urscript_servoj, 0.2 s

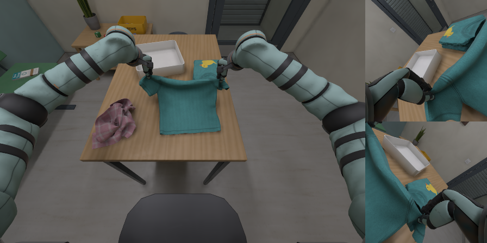R joints 68 48 -45 95 76 -91 69, 613 -155 932, 0 0 -100, 98 19 0, 0, tips 12 29 105, 18 39 104, 3 39 106. L joints 72 46 -49 89 76 -87 67, 632 143 934, 0 0 -100, -98 19 0, 0, tips 13 -32 105, 19 -43 106, 3 -40 105. Torso joints 210. Base. Head 0 48. Camera 157 0 1318, 54 0 -84, 0 -100 0
servoj([1.1834, 0.8381, -0.7808, 1.6517, 1.3254, -1.5811, 1.2046]) # right
rq_move(255) # right
set_thumb([0.012, 0.029, 0.105]) # right
set_index([0.018, 0.039, 0.104]) # right
set_middle([0.003, 0.039, 0.106]) # right
servoj([1.2617, 0.8071, -0.8527, 1.5494, 1.3322, -1.5192, 1.1709]) # left
rq_move(255) # left
set_thumb([0.013, -0.032, 0.105]) # left
set_index([0.019, -0.043, 0.106]) # left
set_middle([0.003, -0.040, 0.105]) # left
set_torso([0.210])
set_base([0.000, 0.000, 0.0000])
set_head([0.0014, 0.8362])

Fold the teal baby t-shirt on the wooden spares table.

servoj([1.1999, 0.8306, -0.7760, 1.6208, 1.3350, -1.5736, 1.1738]) # right
set_thumb([0.017, 0.065, 0.085]) # right
set_index([0.014, 0.017, 0.090]) # right
set_middle([0.005, 0.026, 0.097]) # right
servoj([1.2809, 0.7892, -0.8479, 1.4961, 1.3348, -1.5025, 1.1227]) # left
set_thumb([0.018, -0.069, 0.083]) # left
set_index([0.014, -0.016, 0.090]) # left
set_middle([0.005, -0.028, 0.098]) # left
